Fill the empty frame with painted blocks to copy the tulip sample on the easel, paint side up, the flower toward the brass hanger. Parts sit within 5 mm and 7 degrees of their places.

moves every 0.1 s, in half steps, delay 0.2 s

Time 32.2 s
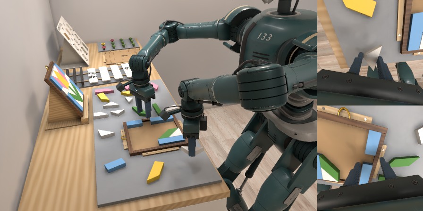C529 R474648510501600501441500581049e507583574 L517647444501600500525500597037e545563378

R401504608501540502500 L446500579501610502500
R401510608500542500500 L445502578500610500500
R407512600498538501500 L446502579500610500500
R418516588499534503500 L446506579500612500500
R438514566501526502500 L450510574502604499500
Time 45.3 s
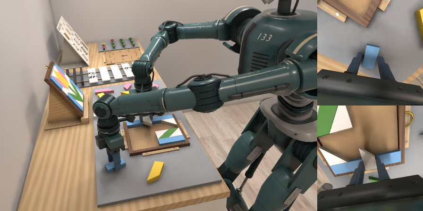C529 R478654506499600501402500478030e506582573 L454658443500600501551501414037e525587422

L500500500500500500500
hold
hold
R498500501
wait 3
R500500500500500500510
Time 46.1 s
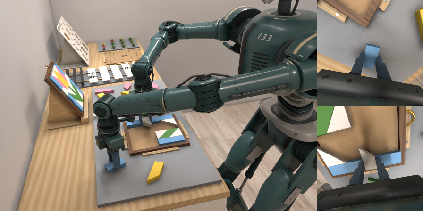C529 R478655506499600501402500478030e506583573 L454658443500600501551501414030e525587422

R500500500500500500509
hold
hold
R500492500 L500492500
R500478500 L500478500
R490468504500508500500 L502464503
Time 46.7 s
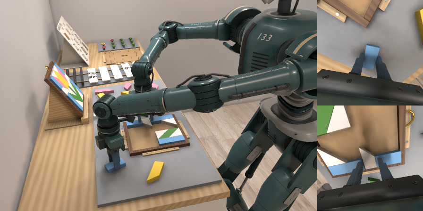C529 R478655506499600501402500478039e507583573 L454658443500600501551501414030e525586422

R476472511500522500500 L507458507500504500500
R447482522499546503504 L517462523500508500500
R419492533498570504500 L533472541502516499500
R398498541498586504500 L549488559501524497500
R387500546498596504500 L561502570499528498500
